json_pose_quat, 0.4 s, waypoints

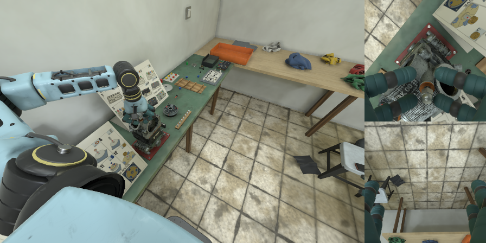R 420 -340 1137, 34 0 -94, 0 100 0, 112, tips 19 -66 131, 19 66 131, -19 66 131, -19 -66 131. L 356 392 1024, 0 0 -100, -69 73 0, 18, tips 19 17 109, 19 -17 109, -19 -17 109, -19 18 110. Base. Head 31 49. Camera 119 42 1465, 56 34 -75, 52 -85 0
{"right": {"position": [0.420, -0.340, 1.137], "rotation": [0.172, 0.001, 0.985, 0.001], "gripper": 0.112, "thumb": [0.019, -0.066, 0.131], "index": [0.019, 0.066, 0.131], "middle": [-0.019, 0.066, 0.131], "ring": [-0.019, -0.066, 0.131]}, "left": {"position": [0.356, 0.392, 1.024], "rotation": [0.001, 0.368, -0.930, -0.001], "gripper": 0.018, "thumb": [0.019, 0.017, 0.109], "index": [0.019, -0.017, 0.109], "middle": [-0.019, -0.017, 0.109], "ring": [-0.019, 0.018, 0.110]}, "base": [0.000, 0.000, 0.000], "head": [0.548, 0.850]}

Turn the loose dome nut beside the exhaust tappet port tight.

{"right": {"position": [0.419, -0.340, 1.138], "rotation": [0.172, 0.001, 0.985, 0.002]}, "left": {"position": [0.336, 0.388, 1.024], "rotation": [0.001, 0.368, -0.930, -0.002], "ring": [-0.019, 0.018, 0.109]}, "head": [0.541, 0.850]}
